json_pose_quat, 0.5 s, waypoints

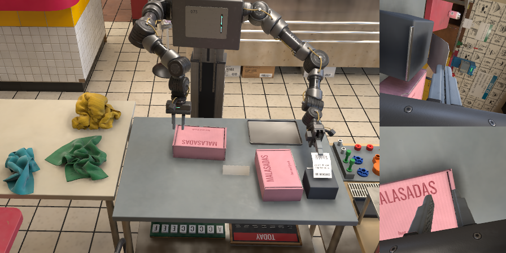R 629 -73 938, 21 0 -98, 4 -100 1, 30. L 711 557 920, 97 10 -20, 20 2 98, 0. Camera 2071 164 2092, -78 -10 -62, -13 99 0
{"right": {"position": [0.629, -0.073, 0.938], "rotation": [0.001, 0.994, 0.023, 0.106], "gripper": 0.030}, "left": {"position": [0.711, 0.557, 0.920], "rotation": [0.423, 0.520, 0.576, 0.468], "gripper": 0.000}}

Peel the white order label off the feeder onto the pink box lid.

{"right": {"position": [0.630, -0.073, 0.937]}, "left": {"position": [0.712, 0.557, 0.930], "rotation": [0.419, 0.521, 0.579, 0.466]}}
